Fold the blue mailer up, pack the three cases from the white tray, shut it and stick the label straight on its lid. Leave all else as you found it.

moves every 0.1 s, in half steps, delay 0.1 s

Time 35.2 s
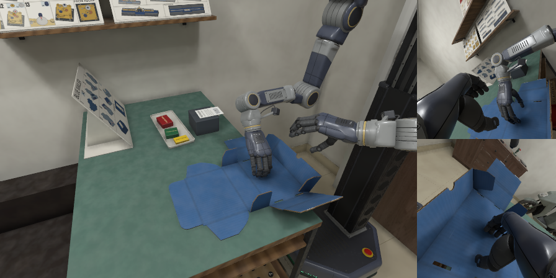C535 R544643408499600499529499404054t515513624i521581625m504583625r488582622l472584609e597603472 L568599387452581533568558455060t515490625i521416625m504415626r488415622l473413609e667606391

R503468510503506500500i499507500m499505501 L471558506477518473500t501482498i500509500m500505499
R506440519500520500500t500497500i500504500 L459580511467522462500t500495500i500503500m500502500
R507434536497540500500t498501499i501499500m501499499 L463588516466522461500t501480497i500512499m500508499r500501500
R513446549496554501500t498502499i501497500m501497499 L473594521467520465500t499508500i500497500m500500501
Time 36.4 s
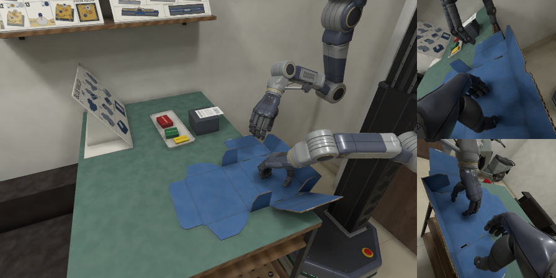C535 R553622435493599492440489421060t515509624i521585625m504585625r488585622l472587609e635605489 L556643393500600500565500424052t515487624i521420625m504420625r488418622l473416609e645606379

R518552527489534509500
R484558503494524505500 Li500498501m500498501
R463538487500516500500 Lt501501501
R449512478505510496500 Li500497501
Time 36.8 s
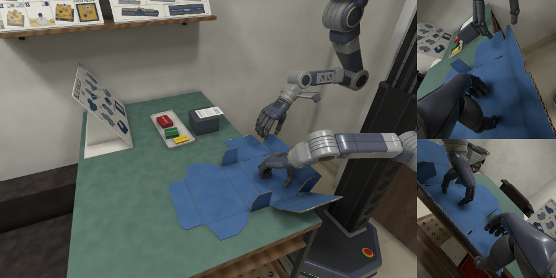C535 R558632441484598487422479440060t515509624i521584625m504584625r488585622l472587609e655596496 L556644393499600500566500425053t515487624i521420625m504420625r488418622l473416609e645606379

R448496473508506491500
R451492468510506487500 Lm499497501
R458498460510508487500t500502500 Li500496501
R467506452510508487500
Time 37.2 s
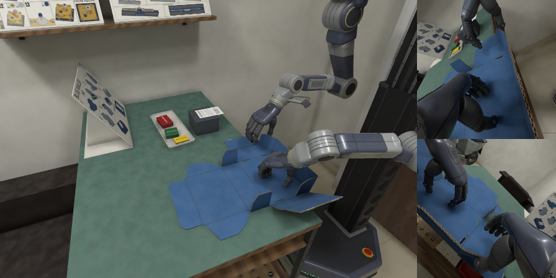C535 R548632436489599493418487445062t514507624i521584625m504584625r488585622l472587609e640603490 L556643393500600500565500424052t515487624i521420625m504420625r488418622l473416609e645606379

R480512446507508486500t501503500
R493518446508508488500t502504500 Li500495500m500496501
R508522448507508489500
R519522455505508490500 Li499494500
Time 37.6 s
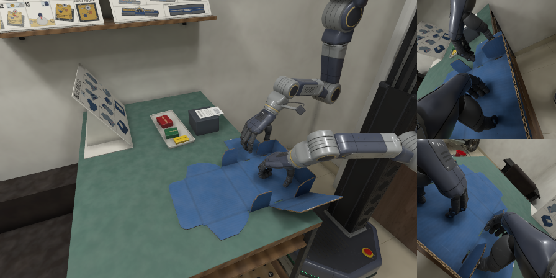C535 R544634427498600499414498449061t514508624i521584625m504584625r488585622l472587609e624607486 L556643393500600500565500424053t515487624i521421626m504419625r488418622l473416609e645606379

R530522467505506490500
R533518477503506495500t502501500
R531516487500506497500t502500500 Lt500502500i499494500
R511504498500500500500t502499500
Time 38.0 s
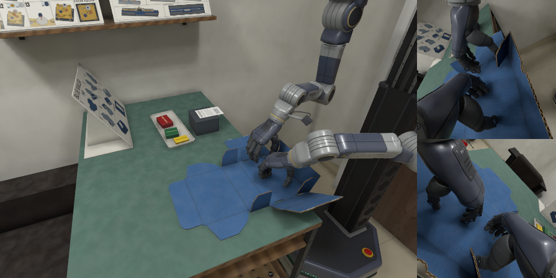C535 R550639418505600503411506454058t514512624i521584625m504584625r488585622l472587609e620607485 L556643393500600500565500424053t515487624i521420625m504419625r488418622l473416609e645606379

R471480512497490505500t502498500
R450452522493480511500 Li499494501
R463420521489472515500t500498500 Li499494501
R483414514490472513500t499498500
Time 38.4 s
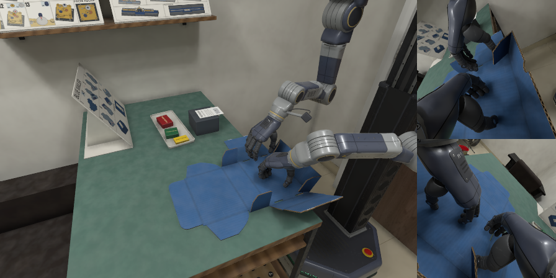C535 R547635420501600501415502448059t516511624i521584625m504584625r488585622l472587609e621607485 L556643393500600500565500424053t515487624i521419625m504419625r488418622l473416609e645606379

R495450507t499499500 Lt500503501
R497488500498496501500 Li499493500m500496501
Rt499500500
hold
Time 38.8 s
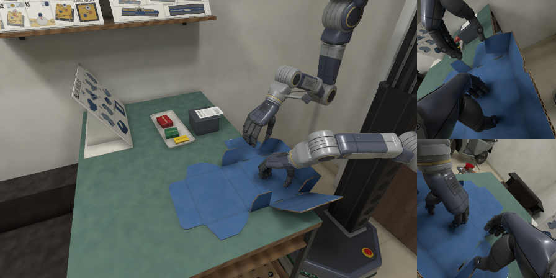C535 R545623421495600496422494438060t516509624i521584625m504584625r488585622l472587609e620607484 L556643393500600500565500424053t515487625i521419626m504419625r488418622l473416609e645606379

hold
hold
R496502498 Lt500504500
hold
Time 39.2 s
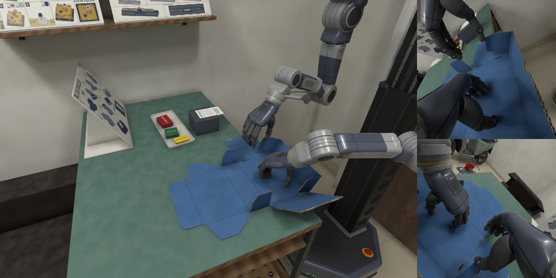C535 R545623421495600496422494438060t515509624i521584625m504584625r488585622l472587609e620607485 L556643393500600500565500424053t515487625i521419625m504419625r488418622l473416609e644606379

hold
Lt499504500m500496502
Lt499505500
R500500500
R507488523492486507500
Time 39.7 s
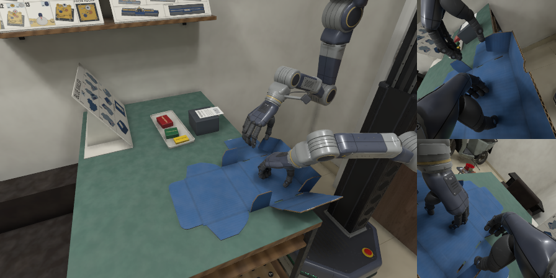C535 R544623421495600496422494438060t515509624i521584625m504584625r488585622l472587609e620607484 L556643393500600500565500424054t515487624i521419625m504419625r488418622l473416609e645606379

R516474552482468516500
R524478574476460521500 Li500494501
R526494586474460522500 Lm499495502
R518516592473462521500
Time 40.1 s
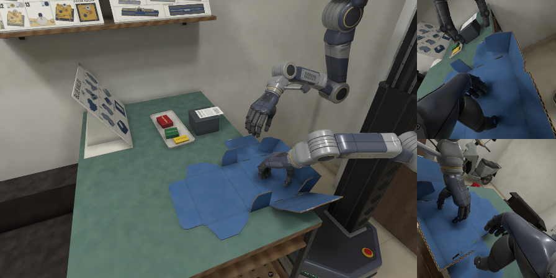C535 R548619433486597480440476424060t515509624i521584625m504584625r488585622l472587609e633605486 L555643393499600500566500424054t515488624i521418626m504419625r488418622l473416609e645606379

R507536597473464518500 Li500495500
R498550596475466514500
R495556589475468511500
R492560567478474508500 Li501495500m500495501
